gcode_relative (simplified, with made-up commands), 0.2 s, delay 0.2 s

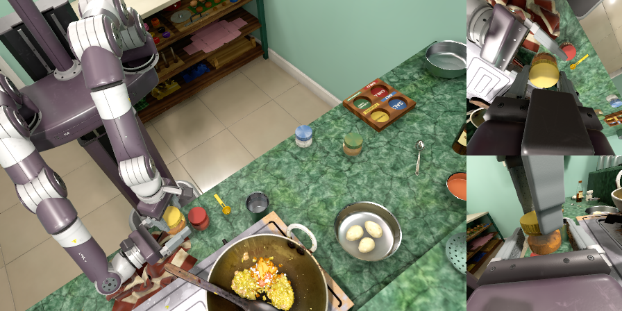R 482 25 192, -13 99 0, 99 13 0, 85. L 482 17 230, 1 0 -100, -58 81 0, 57. Base. Camera 1008 33 1050, -56 22 -80, 55 82 -16

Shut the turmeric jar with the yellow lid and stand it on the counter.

T1 G91 G1 X1.2 Y-7.9 Z0.0 A0.0 B0.0 C0.0 S85.6
T2 G91 G1 X-1.7 Y6.7 Z-1.8 A0.0 B0.0 C0.7 S47.6
